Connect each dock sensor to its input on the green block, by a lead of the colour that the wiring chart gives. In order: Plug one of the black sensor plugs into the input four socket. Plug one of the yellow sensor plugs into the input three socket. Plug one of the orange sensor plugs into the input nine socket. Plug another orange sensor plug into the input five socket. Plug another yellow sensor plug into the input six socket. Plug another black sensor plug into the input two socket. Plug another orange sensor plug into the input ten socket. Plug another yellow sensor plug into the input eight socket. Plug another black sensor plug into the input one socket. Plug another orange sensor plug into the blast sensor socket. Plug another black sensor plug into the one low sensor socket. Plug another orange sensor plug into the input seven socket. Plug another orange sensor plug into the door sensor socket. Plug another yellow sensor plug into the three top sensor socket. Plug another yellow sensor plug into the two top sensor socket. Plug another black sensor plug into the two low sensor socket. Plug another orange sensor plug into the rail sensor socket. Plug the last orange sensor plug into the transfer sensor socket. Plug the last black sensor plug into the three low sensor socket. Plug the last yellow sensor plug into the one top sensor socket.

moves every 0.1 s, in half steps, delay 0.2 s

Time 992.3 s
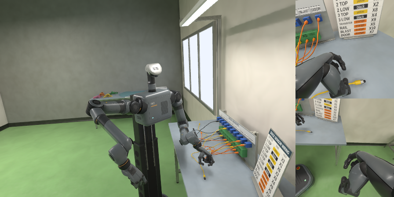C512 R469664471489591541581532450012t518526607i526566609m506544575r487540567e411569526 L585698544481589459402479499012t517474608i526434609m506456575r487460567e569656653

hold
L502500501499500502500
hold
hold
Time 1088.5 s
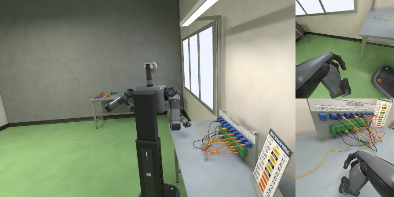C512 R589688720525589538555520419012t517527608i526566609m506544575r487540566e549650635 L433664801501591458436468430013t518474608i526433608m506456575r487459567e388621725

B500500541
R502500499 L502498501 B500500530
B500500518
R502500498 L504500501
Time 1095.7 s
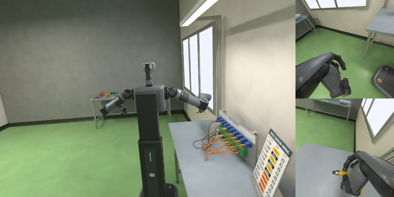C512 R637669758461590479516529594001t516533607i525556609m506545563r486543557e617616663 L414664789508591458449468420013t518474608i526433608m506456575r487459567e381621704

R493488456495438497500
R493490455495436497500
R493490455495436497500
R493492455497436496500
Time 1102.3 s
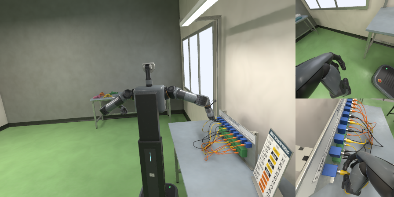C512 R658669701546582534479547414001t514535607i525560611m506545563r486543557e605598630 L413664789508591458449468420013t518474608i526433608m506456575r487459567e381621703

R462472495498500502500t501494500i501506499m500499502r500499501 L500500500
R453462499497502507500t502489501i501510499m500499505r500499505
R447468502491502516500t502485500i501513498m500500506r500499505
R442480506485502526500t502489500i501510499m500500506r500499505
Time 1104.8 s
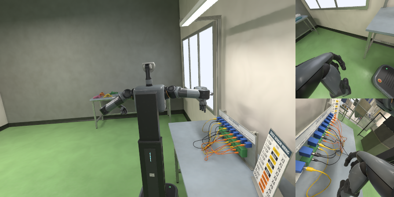C512 R633647706505599510460511409026t517517607i527576609m506543574r487540567e616587642 L414664789508591459449468420013t518474608i526433608m506456575r487459567e381621703

R457500588e525434593
R455498589500498502500e513414603
R457496588502500502500
R458498586e468378631
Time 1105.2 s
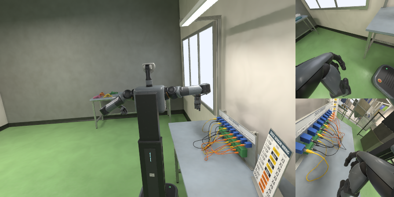C512 R624647725505599509461510409026t517517607i527576609m506543574r487540567e623577660 L414665789508591458449468420013t518474608i526433608m506456575r487459567e381622703

R460498586e455404628
R459500580e458448606
R465502566e469478578
R475502550
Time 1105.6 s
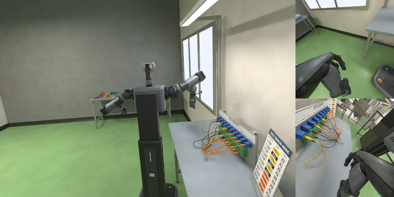C512 R616647743506599509461511409026t517517607i527576609m506543574r487540567e617552688 L414664789508591459449468420013t518474608i526433608m506456575r487459567e381621703

R487500527
hold
hold
hold
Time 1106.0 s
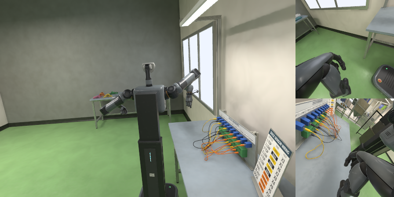C512 R610647755505599510461511409026t517517607i527576609m506543574r487540567e611549701 L414665789508591458449468420013t518474608i526433608m506456575r487459567e381621703

R500500500
hold
hold
hold
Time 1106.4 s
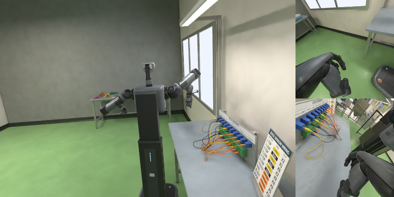C512 R610647755505599510461511409026t517517607i527576609m506543574r487540567e612549701 L414664789508591458449468420013t518474608i526433608m506456575r487459567e381621703

hold
hold
hold
hold
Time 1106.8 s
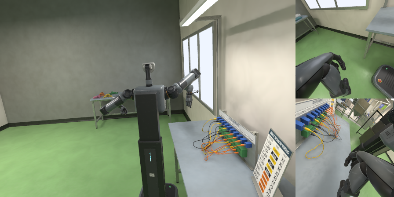C512 R610647755505599510461511409026t517517607i527576609m506543574r487540567e612549701 L414664789508591458449468420013t518474608i526433608m506456575r487459567e381621703

hold
hold
hold
hold
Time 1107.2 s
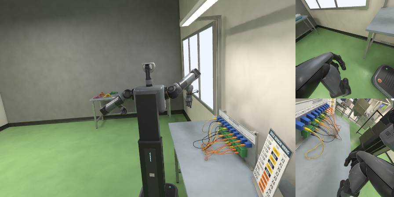C512 R610647755505599510461511409026t517517607i527576609m506543574r487540567e612549701 L414664789508591458449468420013t518474608i526433608m506456575r487459567e381621703

done
